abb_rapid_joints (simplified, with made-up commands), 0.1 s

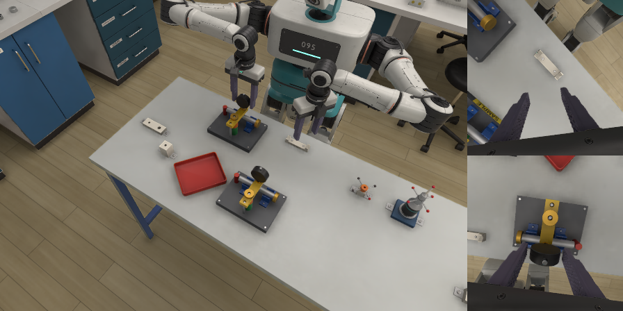R joints 111 47 -92 131 -70 91 -91, 314 -155 143, 0 1 -100, -9 -100 -1, 66. L joints 97 33 -81 120 -78 98 -42, 348 100 135, 0 0 -100, -76 65 0, 60. Torso joints 335. Base. Camera 1066 189 959, -51 -26 -82, -46 89 0
T_ROB_R: MoveAbsJ [110.8,46.8,-91.6,130.6,-70.5,90.6,-90.9], v10, fine, tool0;
T_ROB_R: g_MoveTo 66.2;
T_ROB_L: MoveAbsJ [97.4,33.2,-81.2,119.9,-78.1,98.1,-42.5], v10, fine, tool0;
T_ROB_L: g_MoveTo 59.7;
Set_torso [335.2];
Set_base [0.0,0.0,0.0];

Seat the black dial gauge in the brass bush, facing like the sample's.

T_ROB_R: MoveAbsJ [111.4,46.7,-91.0,130.2,-69.5,91.2,-91.0], v30, fine, tool0;
